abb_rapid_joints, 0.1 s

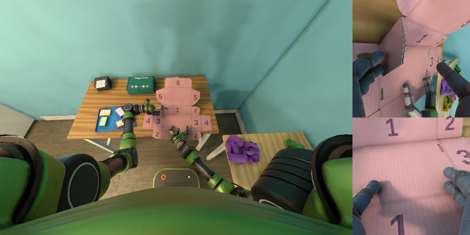R joints -41 -19 98 -25 -16 133, 469 -27 20, 86 -17 -48, -15 -99 8, 98, tips 0 -58 145, 12 56 147, -12 59 146. L joints 12 13 70 91 -94 73, 578 105 87, 24 -75 -61, -5 -64 77, 79, tips 0 48 146, 12 -48 147, -12 -49 146. Torso joints 640. Base. Head 0 61. Camera 97 1 848, 49 0 -87, 0 -100 0
T_ROB_R: MoveAbsJ [-41.0,-18.6,97.8,-24.8,-15.6,133.0], vmax, fine, tool0;
T_ROB_R: g_MoveTo 98.3;
T_ROB_R: Set_thumb [0.0,-58.1,145.2];
T_ROB_R: Set_index [11.5,55.9,146.8];
T_ROB_R: Set_middle [-11.5,58.6,146.1];
T_ROB_L: MoveAbsJ [12.3,13.3,70.4,90.9,-93.9,72.7], vmax, fine, tool0;
T_ROB_L: g_MoveTo 79.3;
T_ROB_L: Set_thumb [0.0,48.3,145.7];
T_ROB_L: Set_index [11.5,-47.6,146.9];
T_ROB_L: Set_middle [-11.5,-48.6,146.5];
Set_torso [639.5];
Set_base [0.0,0.0,0.0];
Set_head [0.0,60.8];

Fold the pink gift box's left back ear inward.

T_ROB_R: MoveAbsJ [-40.9,-18.4,97.3,-24.3,-16.3,132.6], vmax, fine, tool0;
T_ROB_R: g_MoveTo 96.2;
T_ROB_R: Set_thumb [0.0,-57.2,145.4];
T_ROB_R: Set_index [11.5,56.2,146.8];
T_ROB_R: Set_middle [-11.5,55.7,147.1];
T_ROB_L: MoveAbsJ [8.6,10.1,74.9,93.2,-90.9,74.9], vmax, fine, tool0;
T_ROB_L: g_MoveTo 79.0;
T_ROB_L: Set_index [11.5,-47.2,146.6];
T_ROB_L: Set_middle [-11.5,-47.2,146.5];
Set_base [0.0,0.1,0.0];
Set_head [-0.1,60.8];
